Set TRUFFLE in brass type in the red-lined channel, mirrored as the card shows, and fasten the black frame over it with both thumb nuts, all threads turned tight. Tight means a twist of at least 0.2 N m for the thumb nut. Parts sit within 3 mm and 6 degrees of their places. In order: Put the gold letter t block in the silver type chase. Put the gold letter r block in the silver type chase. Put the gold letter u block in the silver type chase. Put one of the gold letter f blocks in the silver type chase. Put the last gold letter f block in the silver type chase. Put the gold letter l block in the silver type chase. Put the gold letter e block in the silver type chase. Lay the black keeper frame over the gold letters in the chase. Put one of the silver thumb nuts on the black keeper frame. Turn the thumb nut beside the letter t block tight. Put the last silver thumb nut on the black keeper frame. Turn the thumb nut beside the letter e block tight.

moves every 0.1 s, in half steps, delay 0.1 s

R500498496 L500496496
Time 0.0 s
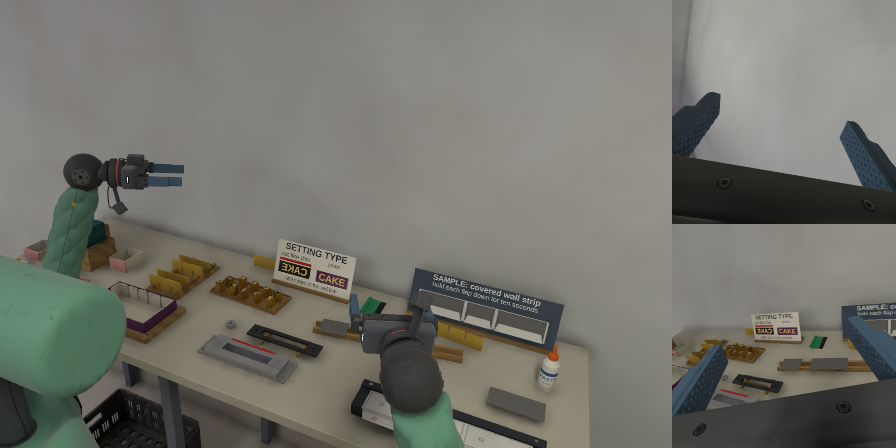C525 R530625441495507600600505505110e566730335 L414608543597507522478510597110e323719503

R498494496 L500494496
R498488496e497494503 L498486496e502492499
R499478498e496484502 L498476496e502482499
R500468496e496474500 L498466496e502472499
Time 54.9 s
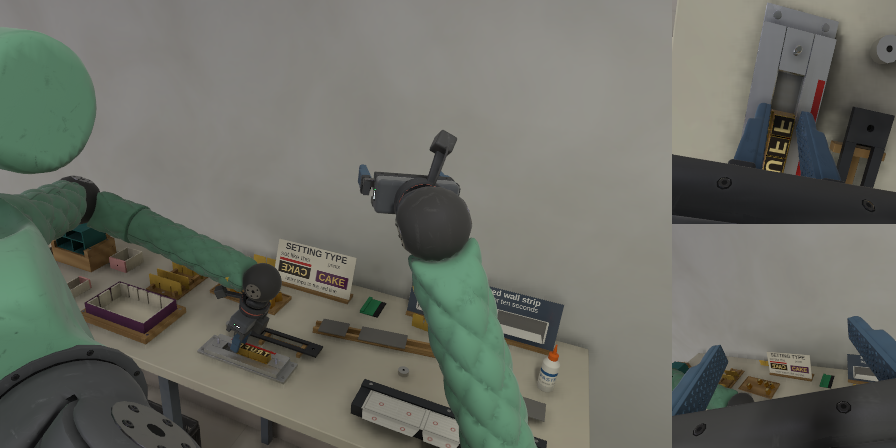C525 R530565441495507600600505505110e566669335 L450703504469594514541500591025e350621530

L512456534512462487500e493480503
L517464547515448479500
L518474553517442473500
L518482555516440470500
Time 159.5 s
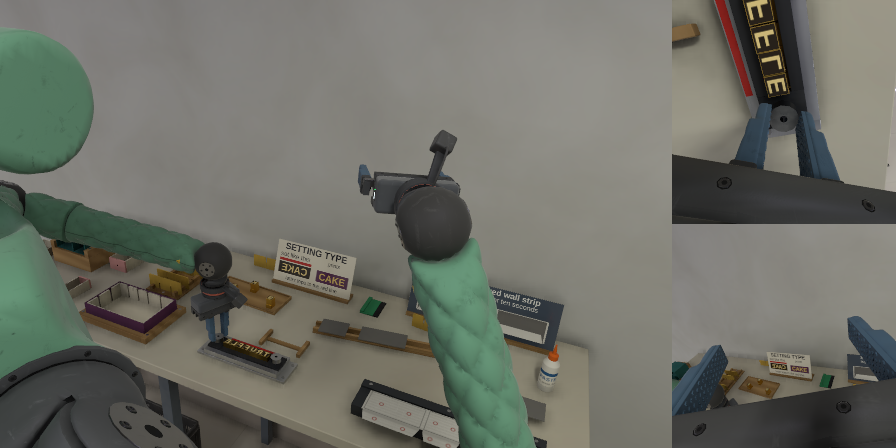C525 R530565441495507600600505505110e566670335 L437702509500600500419500442024e314620517

L500498500502610499500
L500498500502610499500
L500498500502610499500
L500498500502612499500
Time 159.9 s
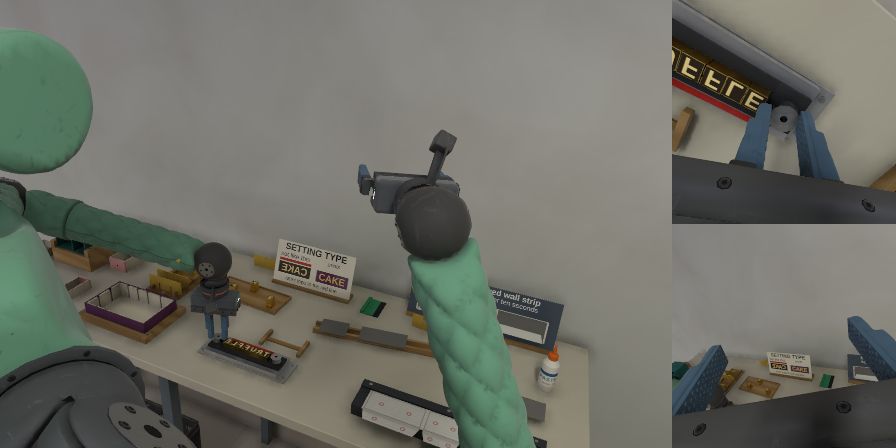C525 R530565441495507600600505505110e566670335 L436703509500600499402500521024e314618517

L500498500502612499500
L500498500502610499500e509494507
L502498499500612500500
L502498499500610500500
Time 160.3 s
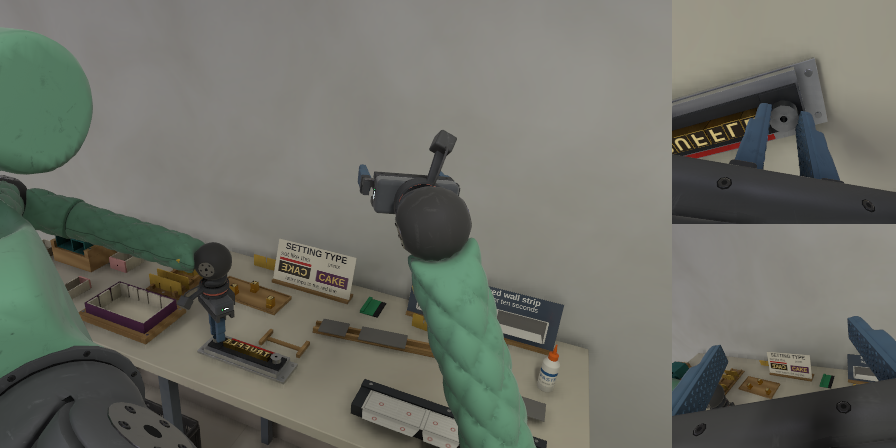C525 R530565441495507600600505505110e566670335 L436703509500600500450500587024e314617518

L502498499501610497500
L502498499501612497500
L501498497500610500500
L501498497500610500500
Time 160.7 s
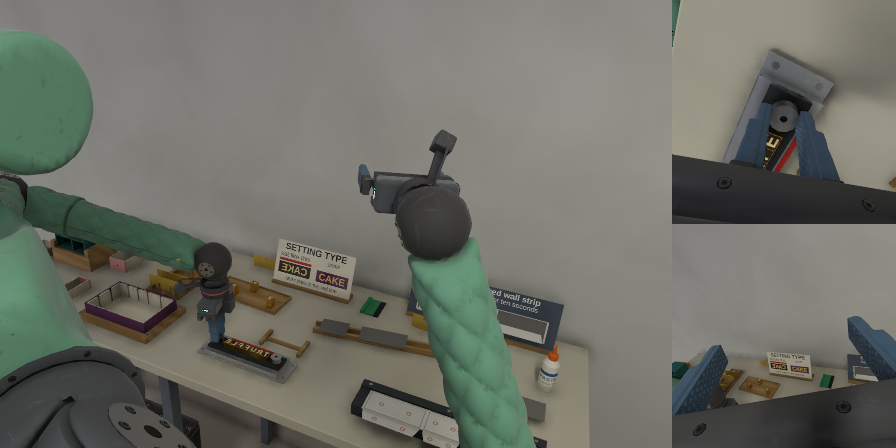C525 R530565441495507600600505505110e566670335 L436703509500600500530500595024e315616518

L501498497500612500500e509494507
L501498497500610500500
L501498497500610500500
L500498496500612500500
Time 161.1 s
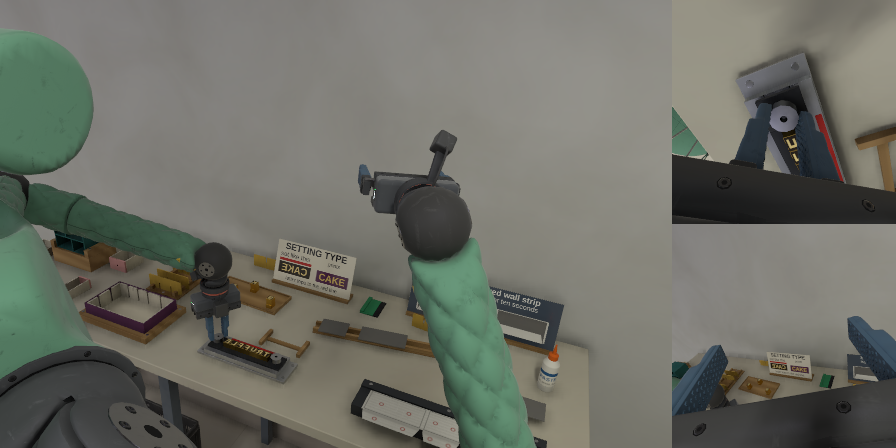C525 R530565441495507600600505505110e566670335 L436703510500600500590500543024e315614519

L500496496500610500500
L500498496500610500500
L500498496500610500500
L498498496498610501500e511496506
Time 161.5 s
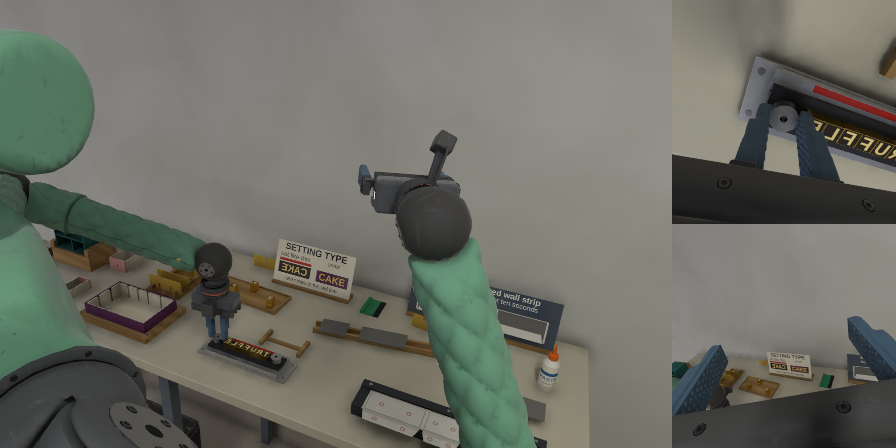C525 R530565441495507600600505505110e566670335 L437703510500600500592500462024e315613519

L498498496498608501500
L498498496500610500500
L498496496500602500500
L498496496500560500500
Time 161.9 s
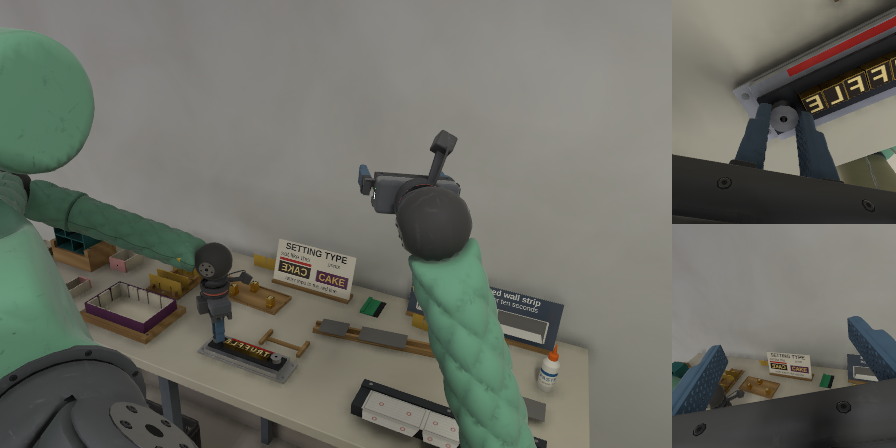C525 R530565441495507600600505505110e566670335 L437703509500600500535500406024e316612520

L499496498500518500500
hold
hold
L499496498501500502510
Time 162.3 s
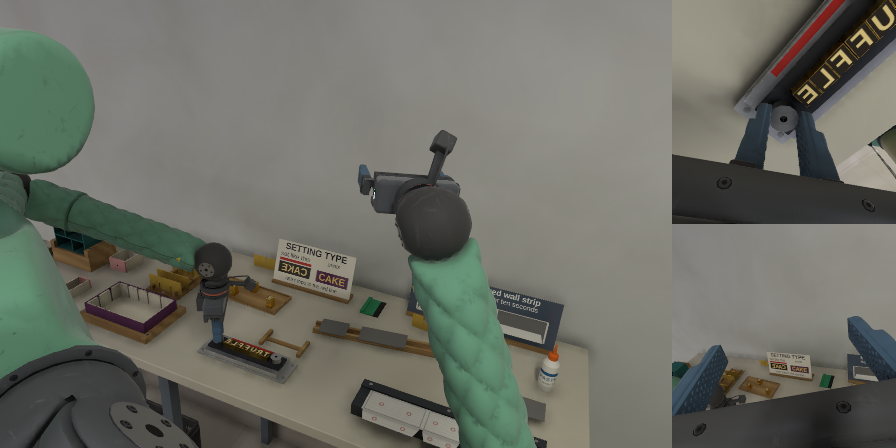C525 R530565441495507600600505505110e566670335 L437703509500600500508500400024e316612520

L499496498501500502508
hold
hold
L498496496500496500500
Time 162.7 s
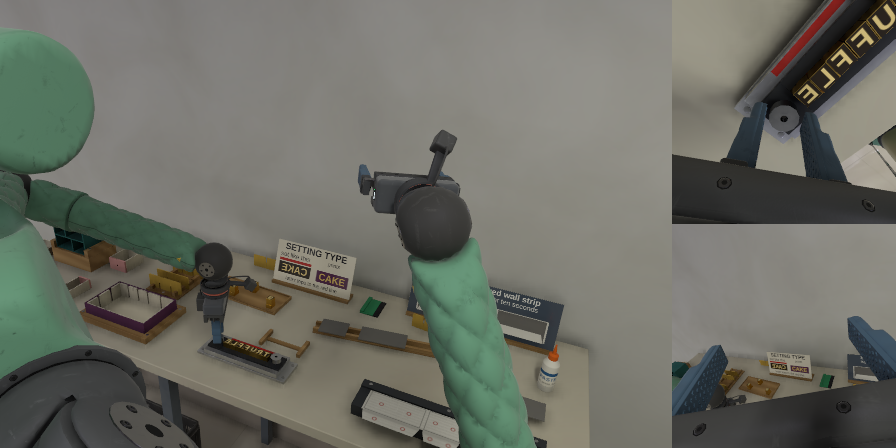C525 R530565441495507600600505505110e566670335 L437703509500600500508500400032e316612520

L498494496500486500500
L499494498500470500500
L501494497500438500500
L501496497500408500500e508504503
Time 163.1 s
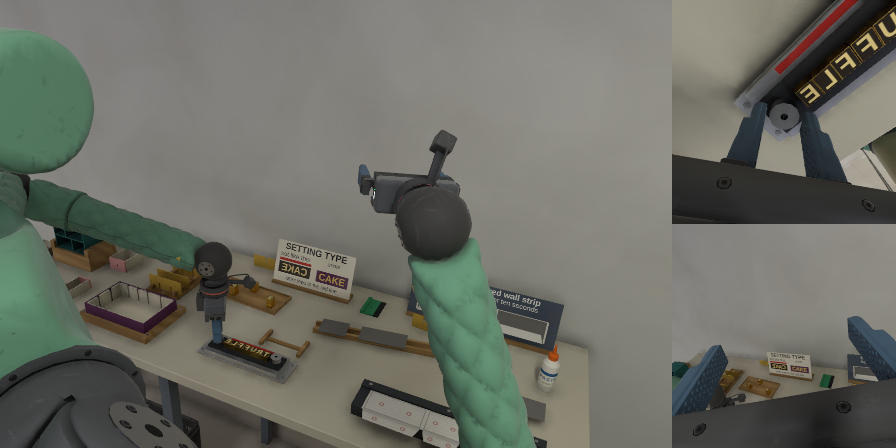C525 R530565441495507600600505505110e566670335 L436702509500600500520500402032e316612520

L499498498500396500500
L499496498502394499500
L498498496502394499500
L501496497500392500500
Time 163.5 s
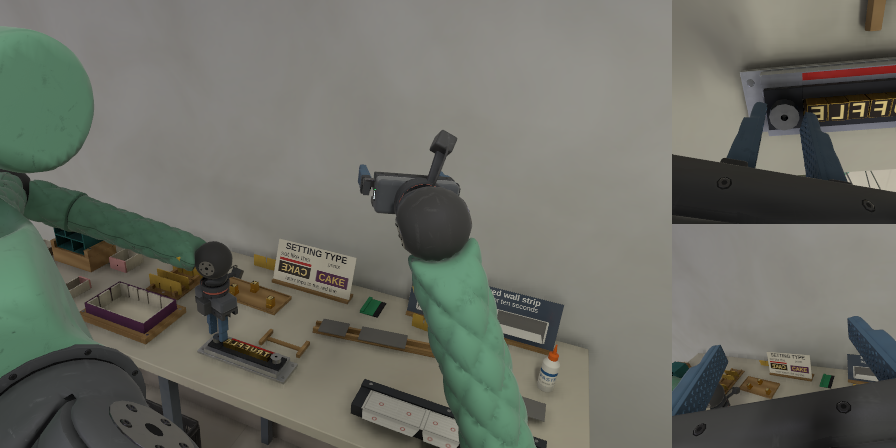C525 R530565441495507600600505505110e566670335 L436702510500600500580500440032e316612520

L500498496500394500500
L501496497500392500500
L499496498500392500500e505506502
L499496498500394500500
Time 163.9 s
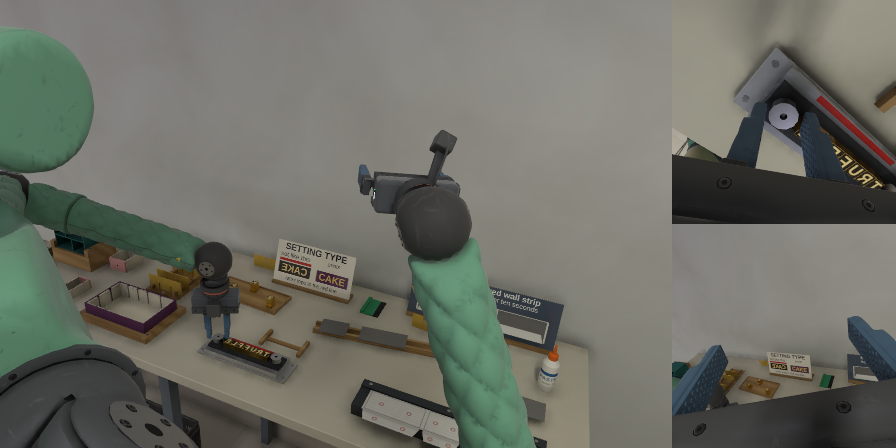C525 R530565441495507600600505505110e566670335 L437702509500600500598500518032e315614519

L499496498502394499500
L498498496502392499500
L498498496500392500500
L501496497500394500500
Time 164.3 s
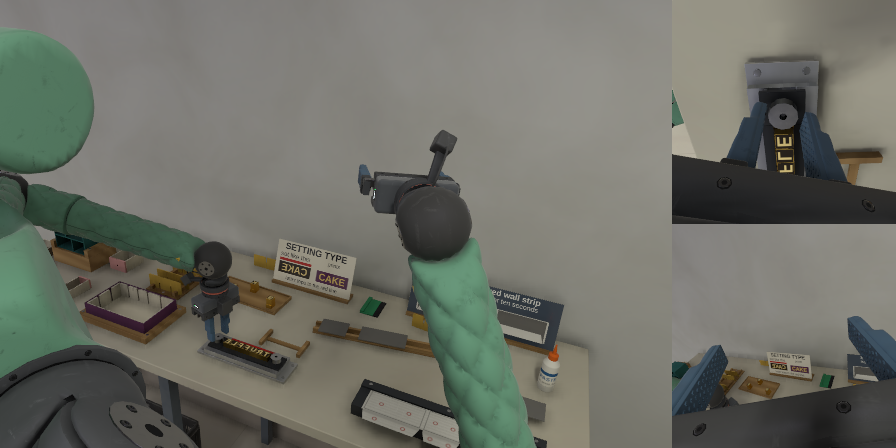C525 R530565441495507600600505505110e566670335 L436702509500600500555500583032e315615518

L501496497500408500500e508506503
L499498498500436500500
L499498498500464500500
L498502496500486500500
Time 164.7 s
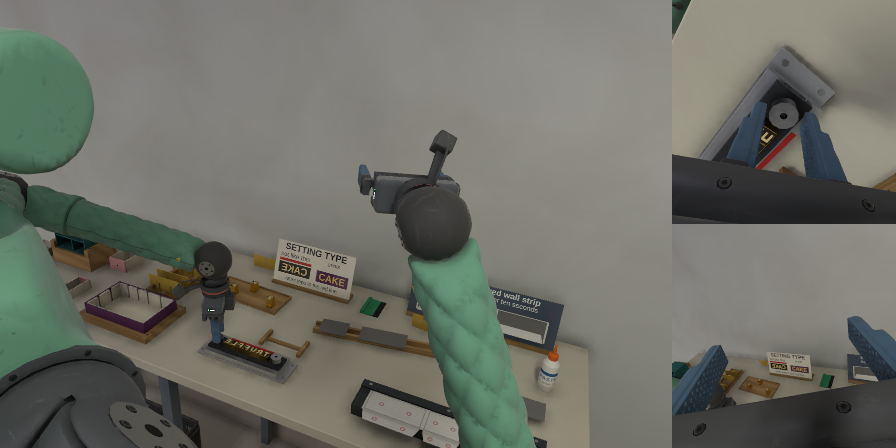C525 R530565441495507600600505505110e566670335 L437702510500600500493500600032e315615518

L499506498
L499506498
L501504497
hold
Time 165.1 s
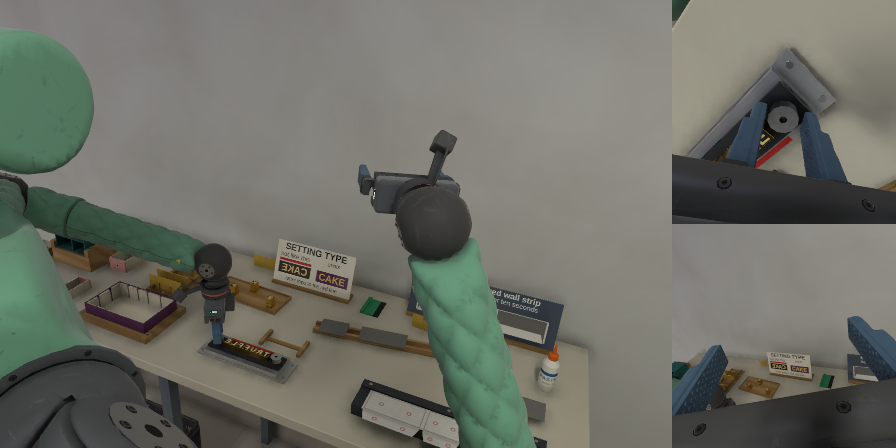C525 R530565441495507600600505505110e566670335 L436704510500600499487501599032e315616518

L499498498500500500468
hold
hold
L500496496
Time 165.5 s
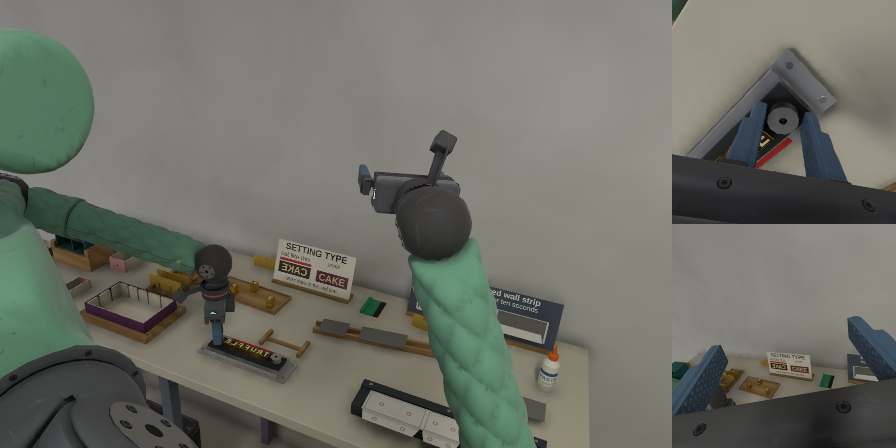C525 R530565441495507600600505505110e566670335 L436704510500600499487501599032e315616518

hold
hold
L499496498502516499500
L499496498502552499500
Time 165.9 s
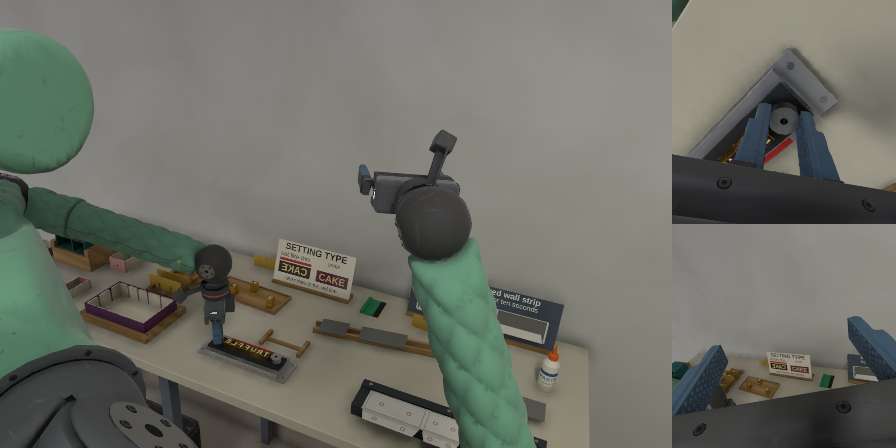C525 R530565441495507600600505505110e566670335 L437704509500600499488501599024e315616518

L499496498501578502500
L499496498501588502500
L499496498500588500500
L499496498500586500500
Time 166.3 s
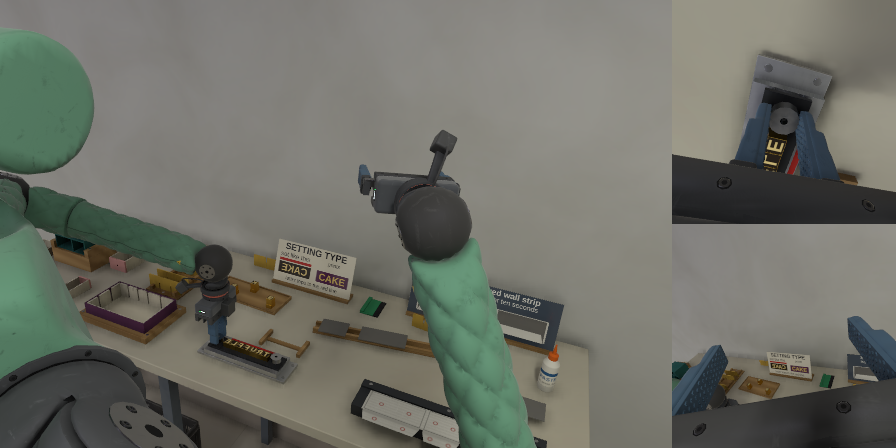C525 R530565441495507600600505505110e566670335 L437704509500600500544501590024e315616519

L499496498500578500500
L499496498500556500500e509494507
L499496498500532500510
L499496498500514500508
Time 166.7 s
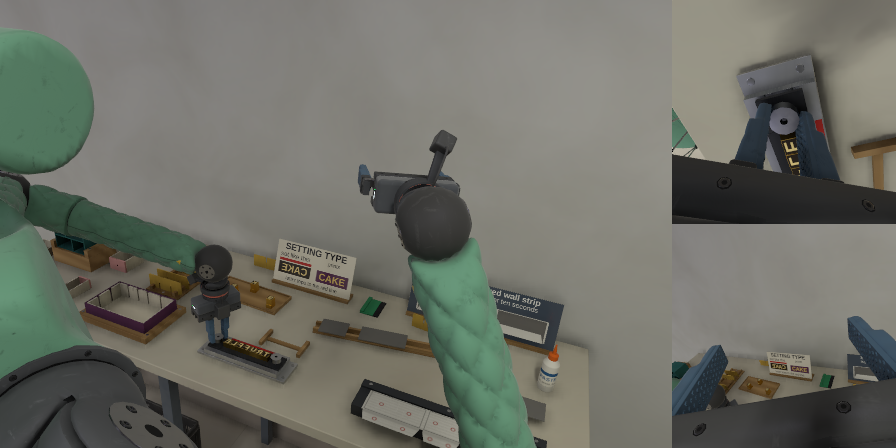C525 R530565441495507600600505505110e566670335 L437704509500600500582501558024e315615519

hold
L501496497
L501496497502482499500
L501496497502448499500
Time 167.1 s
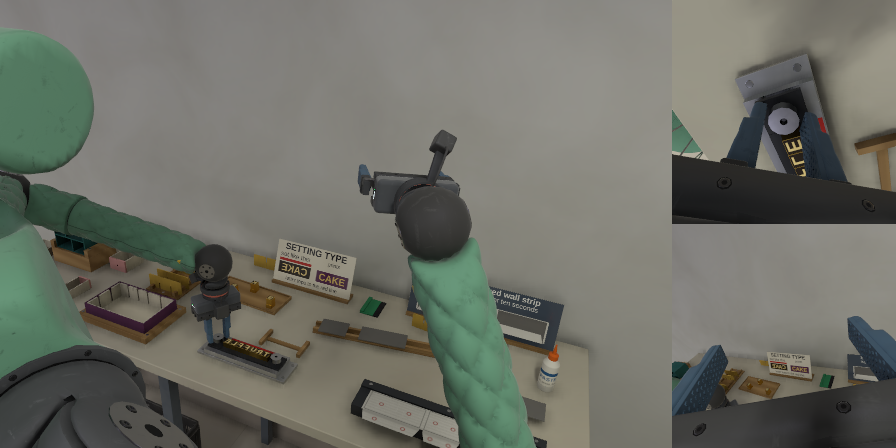C525 R530565441495507600600505505110e566670335 L437704510500600500582500557032e316614519

L498498496500422500500
L498498496500414500500
L501496497500414500500
L501496497500412500500
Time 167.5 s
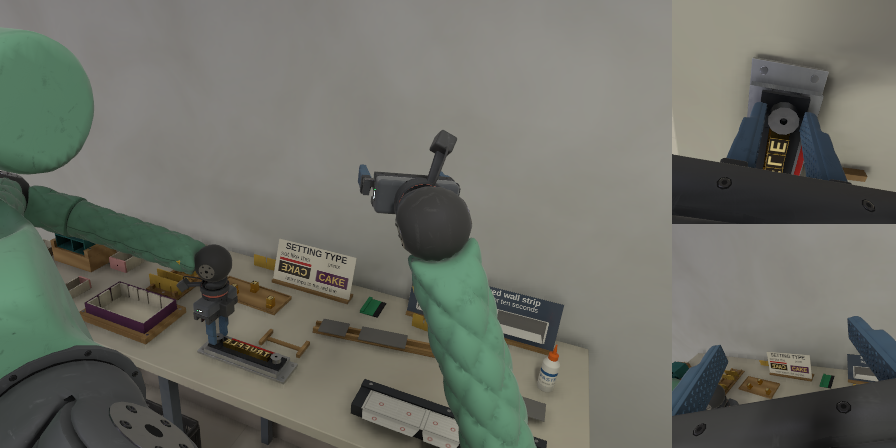C525 R530565441495507600600505505110e566670335 L436704509500600500539500592032e315615519

L499496498500422500500
L498498496500444500500
L499498498500468500468
hold
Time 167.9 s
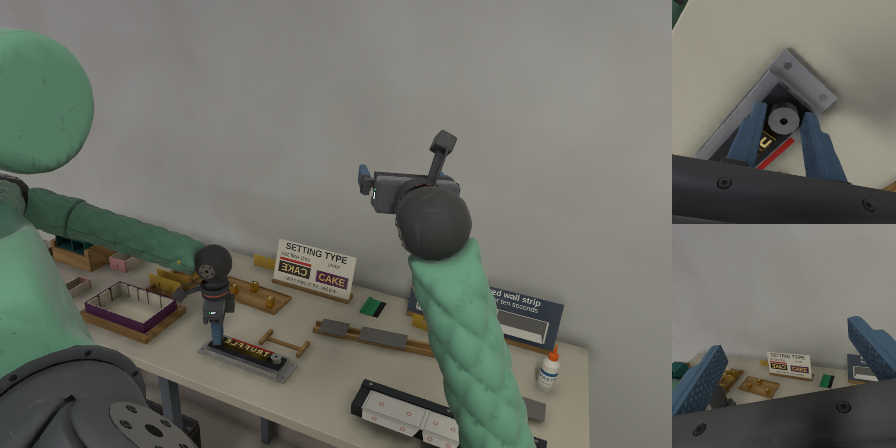C525 R530565441495507600600505505110e566670335 L436704509500600499490501599032e315617518

hold
hold
L499496498502512499500
L499496498502534499500
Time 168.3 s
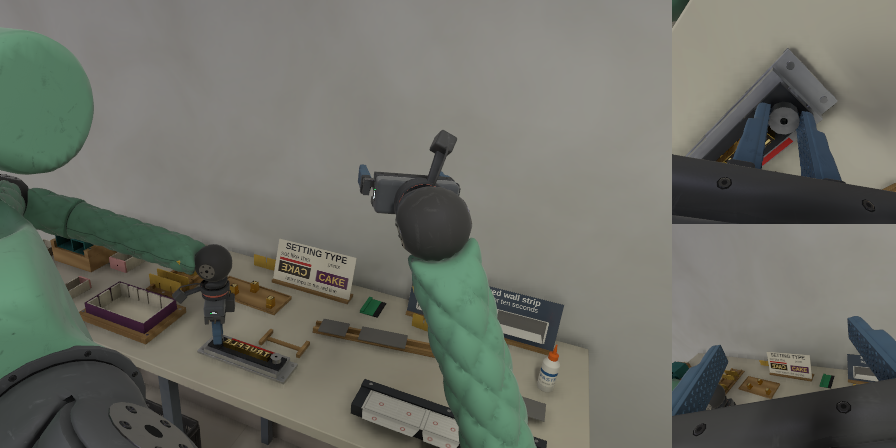C525 R530565441495507600600505505110e566670335 L437704509500600499488501599026e315617518

L499496498500552500500
L499496498501560502500
L499496498501560502500e512496508
L499496498500560500500
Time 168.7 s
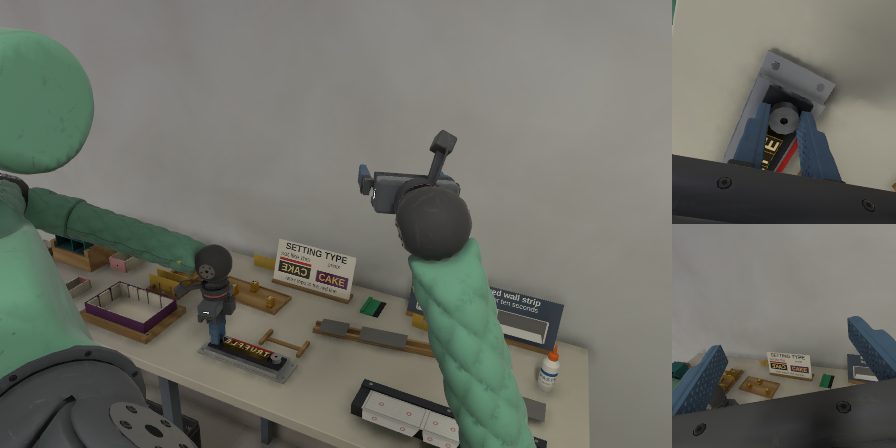C525 R530565441495507600600505505110e566670335 L437704509500600500526501596026e315617518

L499496498500558500500
L499496498502558499500
L499496498500558500500
L499496498500560500500
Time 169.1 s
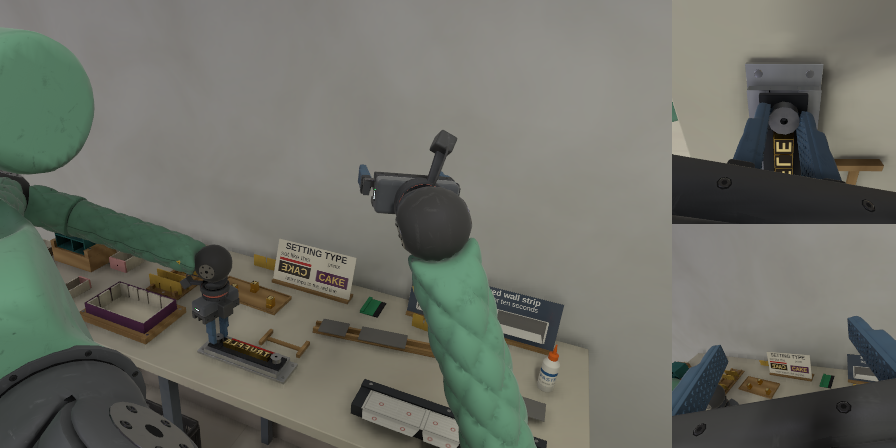C525 R530565441495507600600505505110e566670335 L437704509500600500565500576026e315615519

L499496498500548500500
L499496498500524500500
L499496498502506499500
hold
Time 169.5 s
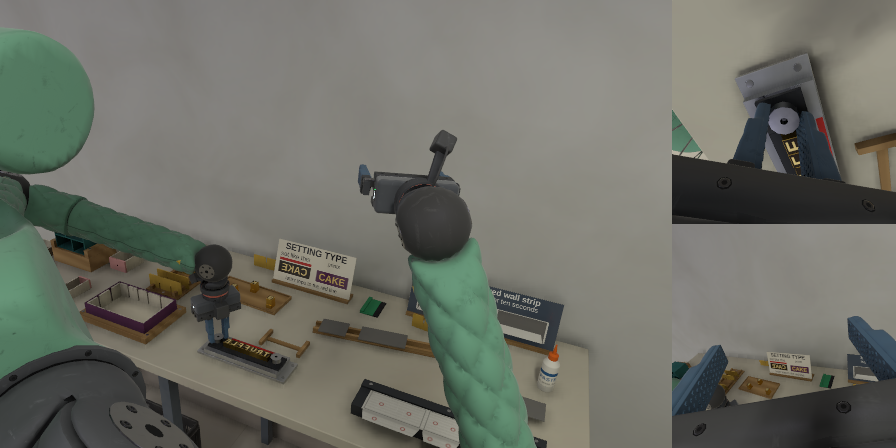C525 R530565441495507600600505505110e566670335 L437704509500600499583500555026e315615519

hold
L499496498500500500510
L499496498500500500506
hold
hold
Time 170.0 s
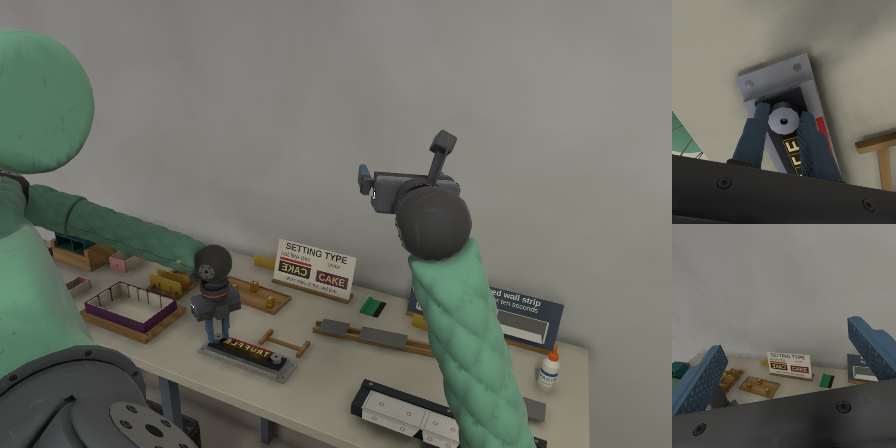C525 R530565441495507600600505505110e566670335 L436704509500600500584500555035e315615519

hold
hold
L501496497500496500500
L501496497500466500500
L501498497500432500500
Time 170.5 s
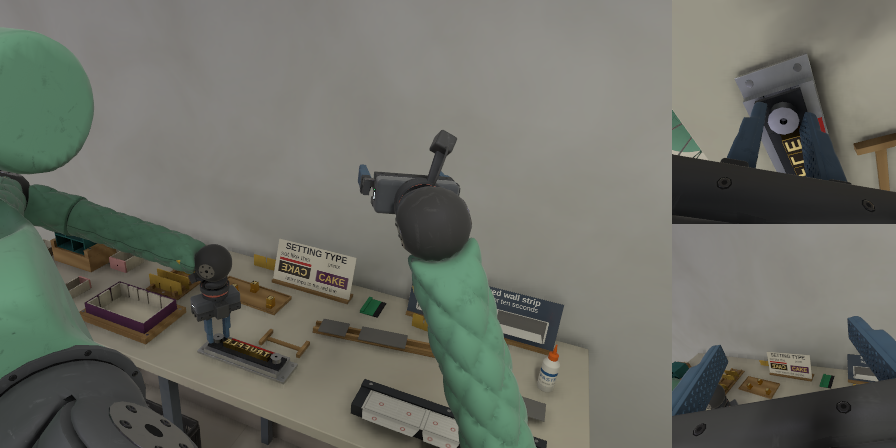C525 R530565441495507600600505505110e566670335 L437704510500600500581500558032e315615519

L498498496500414500500
L498498496500410500500
L499496498503412501500e508506503
L501496497501414502500
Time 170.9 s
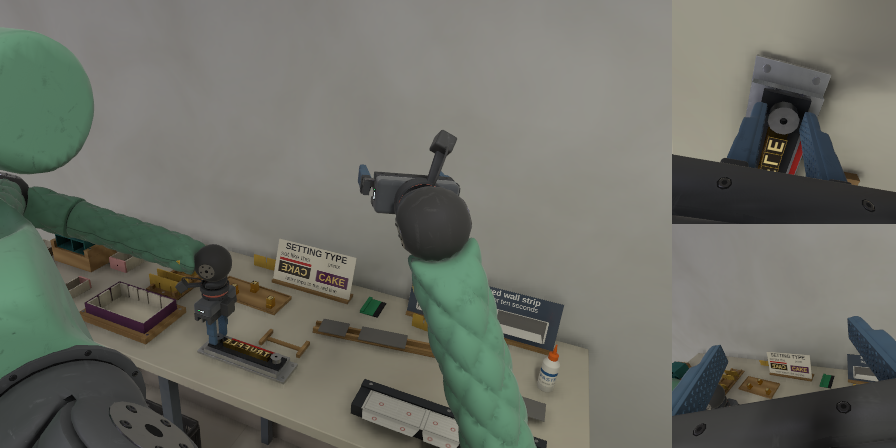C525 R530565441495507600600505505110e566670335 L436704509500600500531500595032e315616518

L501496497500432500500
L499498498500456500468
L498498496500478500500
hold
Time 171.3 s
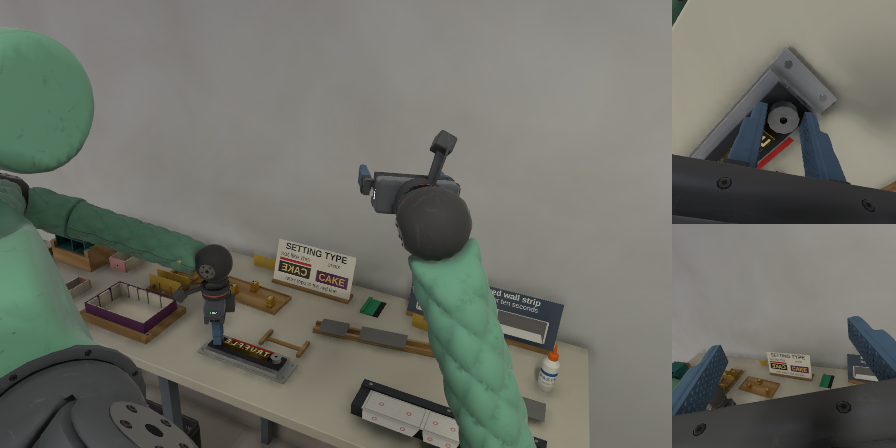C525 R530565441495507600600505505110e566670335 L437704509500600499488501599025e315616518

L499496498
L499496498502504499500
L499496498502524499500
L499496498500546500500
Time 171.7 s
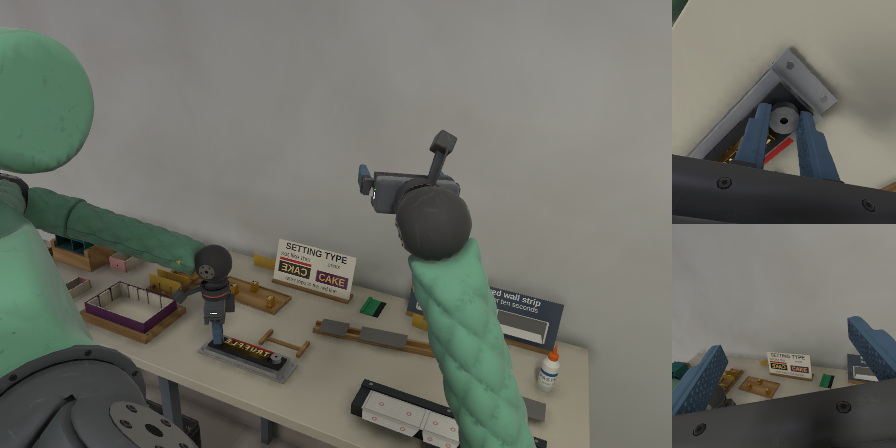C525 R530565441495507600600505505110e566670335 L437704509500600500490500599024e315616518

L499496498500558500500
L499496498500558500500
L499496498500558500500
L499496498500558500500
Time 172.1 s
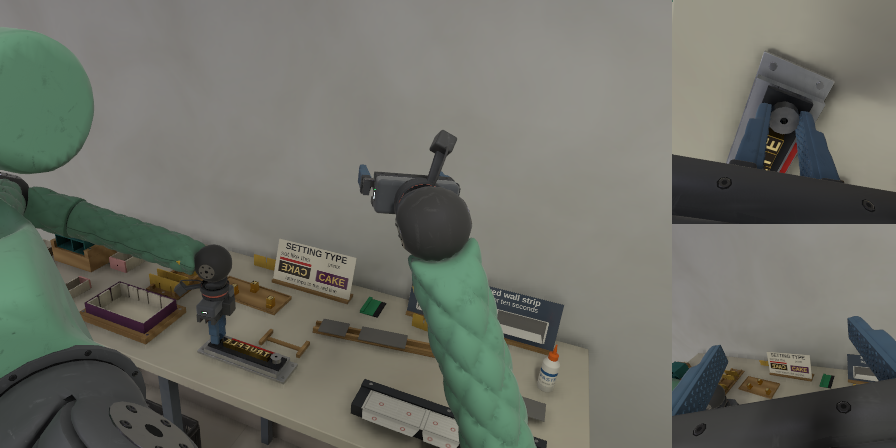C525 R530565441495507600600505505110e566670335 L437704509500600500531500595024e315616518

L499496498500546500500
L501496497500484500500
hold
hold
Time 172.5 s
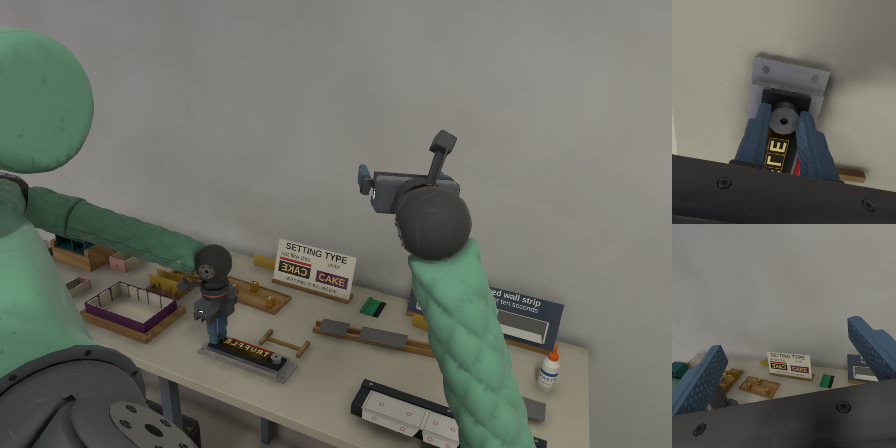C525 R530565441495507600600505505110e566670335 L436704509500600499541501591024e315616518

hold
hold
L499496498502510499500
L499496498502520499500
L499498498502518499500
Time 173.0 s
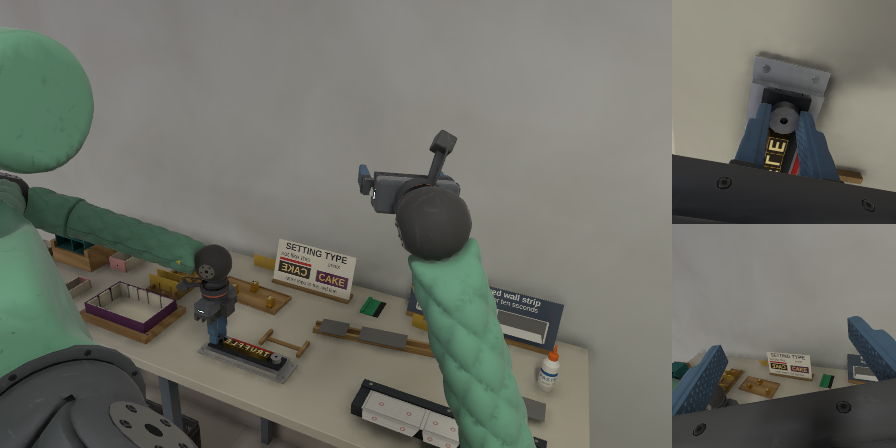C525 R530565441495507600600505505110e566670335 L436704509500600500544500590024e315616518

hold
hold
L501496497500502500510
L501496497500502500508
hold
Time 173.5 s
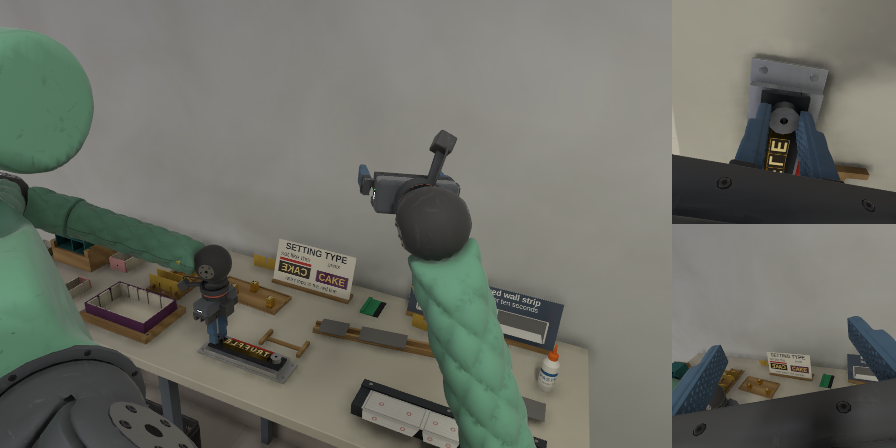C525 R530565441495507600600505505110e566670335 L437704509500600500548500588024e315616518

hold
L499496498
L498482496502498499500
L498466496502496499540
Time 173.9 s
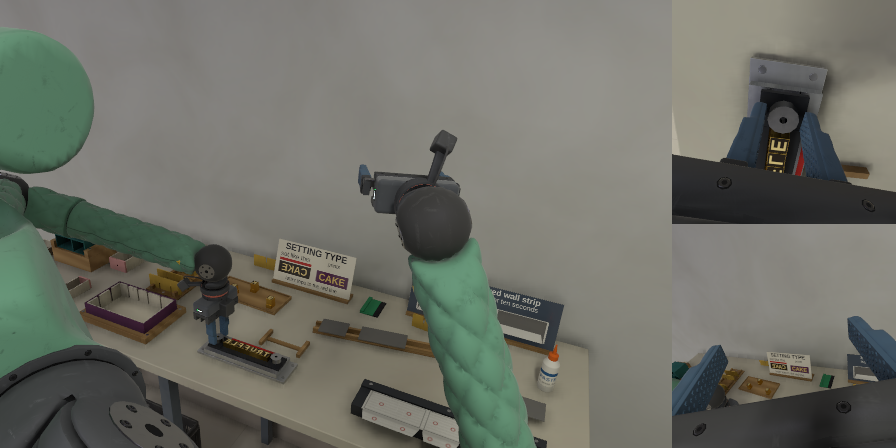C525 R530565441495507600600505505110e566670335 L437704510500600500548500587032e315616518

L498446494502498499540
L496428491504498498540
L492416480512500493540
L484410467520500490532
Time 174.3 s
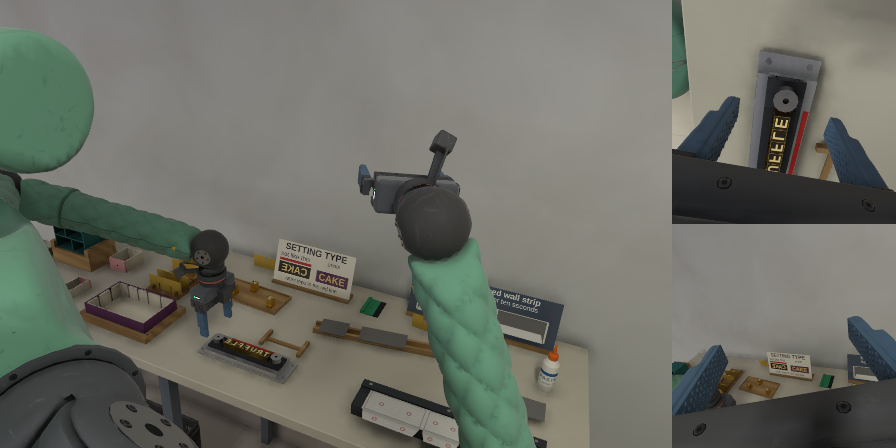C525 R530565441495507600600505505110e566670335 L436691508502600503547496588088e312612518

L480416461523500488500
L479426459525500487500
L484438466521500489500
L490448476514500492500
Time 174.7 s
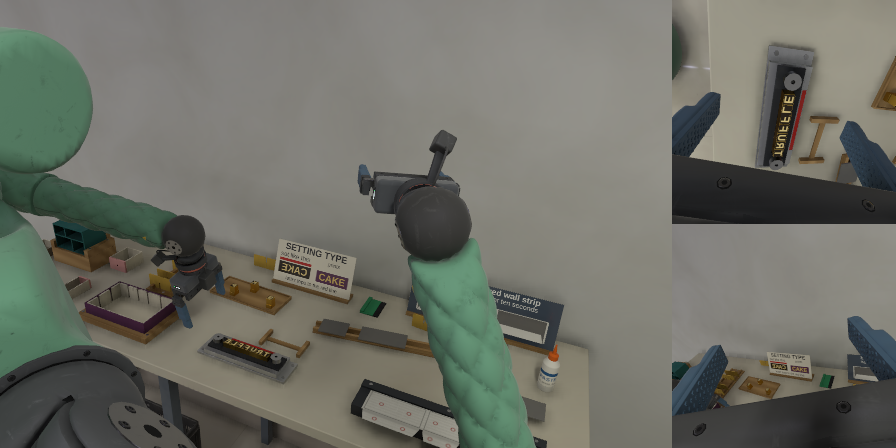C525 R530564441495507600600505505110e566670335 L432674500511597520546477586110e304604514

L495470489507500497500
L498488496
hold
hold
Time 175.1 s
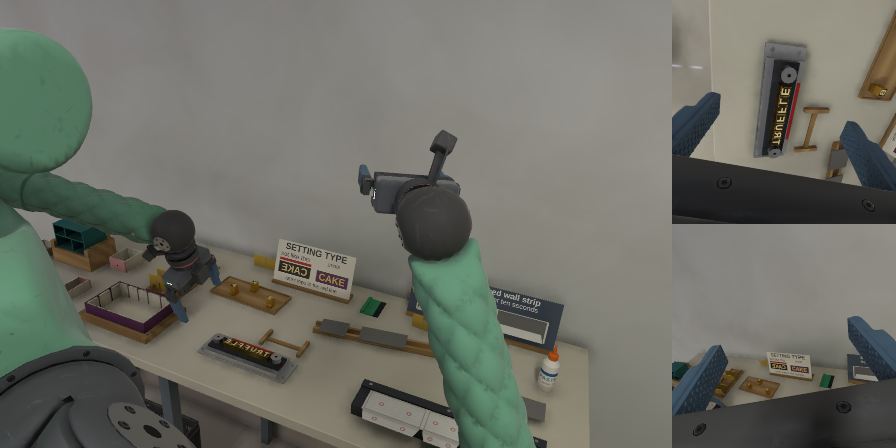C525 R530565441495507600600505505110e566670335 L431669499514596525545471585110e302601513

hold
hold
hold
hold
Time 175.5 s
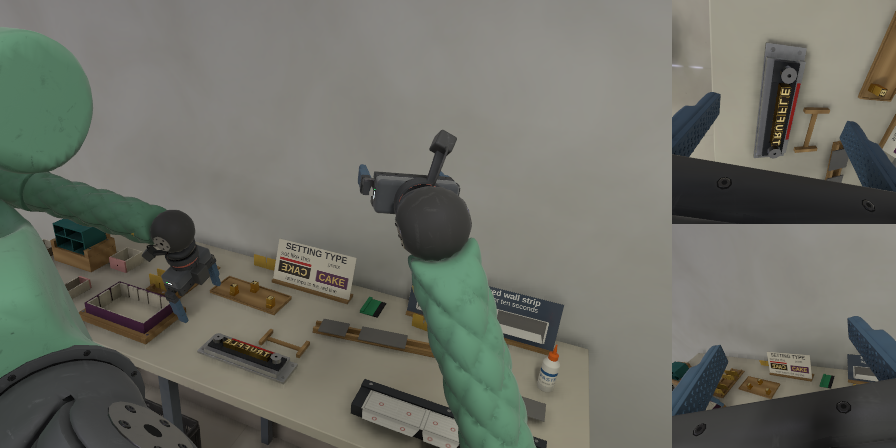C525 R530565441495507600600505505110e566670335 L431669499513596525545472585110e302601513

hold
hold
hold
hold
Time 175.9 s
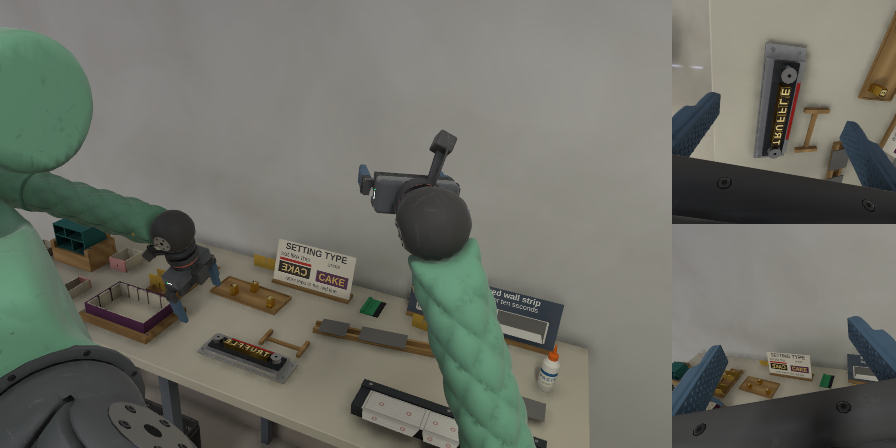C525 R530565441495507600600505505110e566670335 L431669499513596525545472585110e302601513

hold
hold
hold
hold
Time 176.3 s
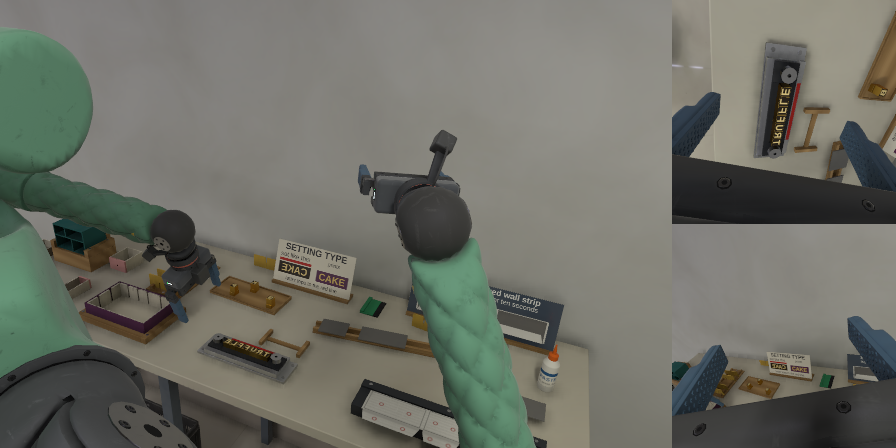C525 R530565441495507600600505505110e566670335 L431669499513596525545472585110e302601513

done
